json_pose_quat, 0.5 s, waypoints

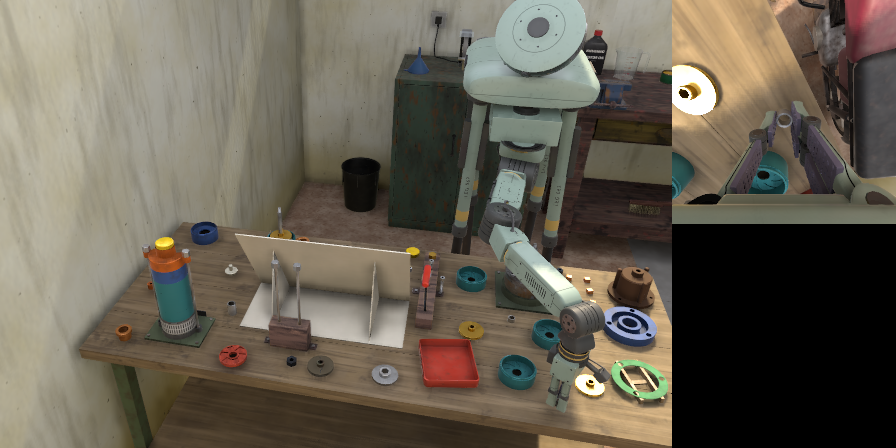R 899 105 46, 0 0 -100, 86 -50 0, 18. Base. Camera 1955 -205 1142, -83 -18 -53, -21 98 0
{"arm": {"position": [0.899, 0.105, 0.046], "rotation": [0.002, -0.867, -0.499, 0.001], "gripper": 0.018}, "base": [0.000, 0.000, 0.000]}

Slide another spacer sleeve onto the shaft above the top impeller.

{"arm": {"position": [0.899, 0.106, 0.046], "gripper": 0.014}, "base": [0.000, -0.070, 0.000]}
